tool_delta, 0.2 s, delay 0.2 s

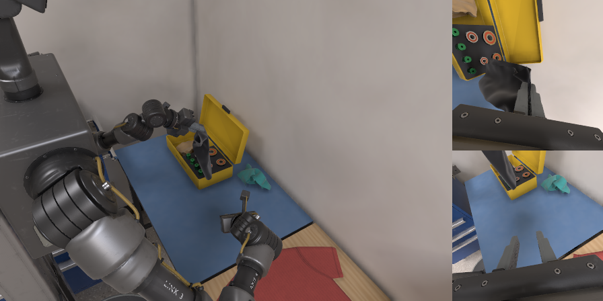R 50 870 684, -14 67 73, 98 0 19, 33. L -77 755 1003, 71 59 38, 66 -75 -6, 2. Base. Camera 1072, 2 65 76, 100 -3 0

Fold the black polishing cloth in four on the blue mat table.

R499500499500500500500 L574485498514508494503
